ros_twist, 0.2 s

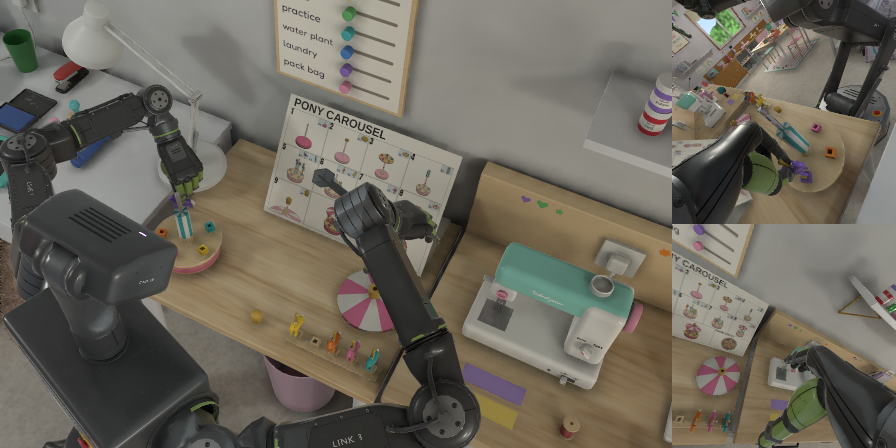R 484 -129 360, 0 0 -100, 100 0 0, 96, tips 15 -12 123, 21 106 124, 4 106 125, -13 107 122, -28 104 102. L 398 418 88, -5 -6 -100, 17 98 -6, 0, tips 15 -38 124, 16 -55 126, 6 -44 66, -10 -41 59, -21 -41 53. Base. Camera -104 -564 1329, 45 43 -78, 72 -69 3

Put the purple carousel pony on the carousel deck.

right_twist: {linear: {x: 0.000, y: 0.000, z: 0.000}, angular: {x: 0.00, y: 0.00, z: 0.00}}
right_gripper: {position: 0.096}
right_thumb: {thumb_x: 0.000, thumb_y: 0.000, thumb_z: 0.000}
right_index: {index_x: 0.000, index_y: 0.000, index_z: 0.000}
right_middle: {middle_x: 0.000, middle_y: 0.000, middle_z: 0.000}
right_ring: {ring_x: 0.000, ring_y: 0.000, ring_z: 0.000}
right_little: {little_x: 0.000, little_y: 0.000, little_z: 0.000}
left_twist: {linear: {x: 0.002, y: 0.000, z: -0.020}, angular: {x: 0.00, y: 0.00, z: 0.00}}
left_gripper: {position: 0.000}
left_thumb: {thumb_x: 0.000, thumb_y: 0.000, thumb_z: 0.000}
left_index: {index_x: 0.000, index_y: 0.000, index_z: 0.000}
left_middle: {middle_x: 0.000, middle_y: 0.000, middle_z: 0.000}
left_ring: {ring_x: 0.000, ring_y: 0.000, ring_z: 0.000}
left_little: {little_x: 0.000, little_y: 0.000, little_z: 0.000}
cmd_vel: {linear: {x: 0.000, y: 0.000}, angular: {z: 0.00}}
